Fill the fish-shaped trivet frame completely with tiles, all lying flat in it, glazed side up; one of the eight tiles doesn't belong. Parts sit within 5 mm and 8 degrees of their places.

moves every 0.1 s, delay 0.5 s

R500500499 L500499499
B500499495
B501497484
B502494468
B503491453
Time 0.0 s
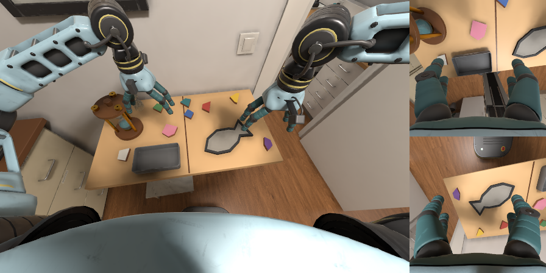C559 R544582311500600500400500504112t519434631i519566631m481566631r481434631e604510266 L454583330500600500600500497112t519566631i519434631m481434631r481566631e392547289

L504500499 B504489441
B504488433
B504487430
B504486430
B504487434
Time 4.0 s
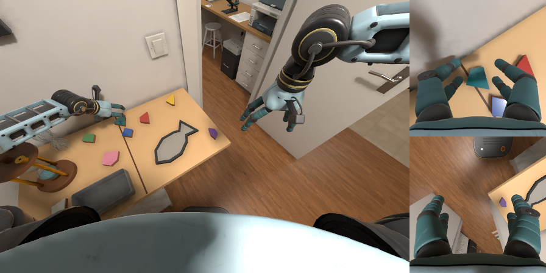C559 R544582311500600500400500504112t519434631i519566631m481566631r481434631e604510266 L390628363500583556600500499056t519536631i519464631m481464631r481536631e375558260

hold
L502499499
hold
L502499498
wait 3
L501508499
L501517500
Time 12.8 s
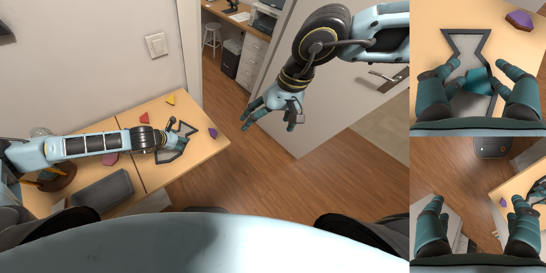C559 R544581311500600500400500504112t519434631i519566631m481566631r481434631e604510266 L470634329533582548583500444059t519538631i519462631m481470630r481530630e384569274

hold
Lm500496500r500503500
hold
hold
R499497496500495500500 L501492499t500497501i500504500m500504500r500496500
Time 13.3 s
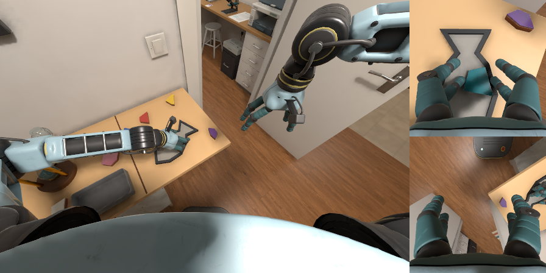C559 R544581311500600500400500504112t519434631i519566631m481566631r481434631e604510266 L470634329533582548583500444059t519538631i519462631m481467631r481533631e384569274

R498493493500488500500 L503484500500498500500t500489499i500517497m500517497r500483497
R496487487500478500500 L513478505498491501500t500496500i500506500m500506500r500494500
R495483482500469500500 L526477511496482502500t500486498i500520496m500520496r500480496
R494479478500461500500 L542481519493471503500t500503501i500495501m500495501r500506501
R494477476500456500500e507503494 L554487524492462504500
R494477476500456500500e506503496 L562492527491457503500t500507501
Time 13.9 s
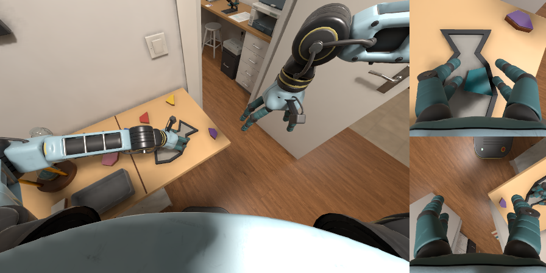C559 R544581311500600500400500502112t519434631i519566631m481566631r481434631e604510266 L470634329533582548583500444058t519537631i519463631m481463631r481537631e384569274

R494480478499460500500e505503497 L565495527490455502500
R495486482499469500500 L562499525490456500500
R496491487499478500500 L555502521491460499500
R497495491 L542506515494469499500m500499500
R498498495 L528508510496479499500
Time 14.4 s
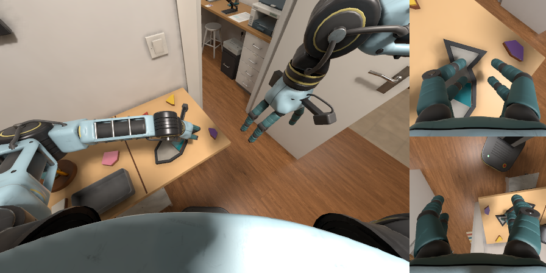C559 R542574303500600500411500454112t519434631i519566631m481566631r481434631e606510263 L483626336513586548597499475045t519532631i519471631m481471631r481529631e398573289

R498499497500498500500 L515507506
L506505503500495499500
L501502500
hold
L499500499500500500500
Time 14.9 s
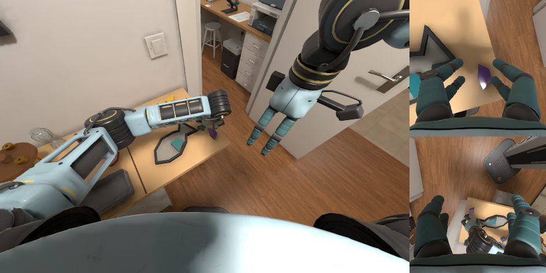C559 R540569298500600500434500425112t519434631i519566631m481566631r481434631e606511262 L505627345488592537596500529050t519533631i519467631m481468631r481533631e435577302

hold
hold
hold
hold
L498499499
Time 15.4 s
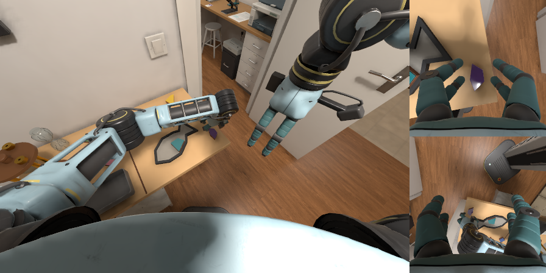C559 R540569297500600500434500424112t519434631i519566631m481566631r481434631e606511261 L508629346487593535593500536050t519533631i519467631m481467631r481533631e443578302

R497499498
L498499499
hold
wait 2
L499508499
L498517498
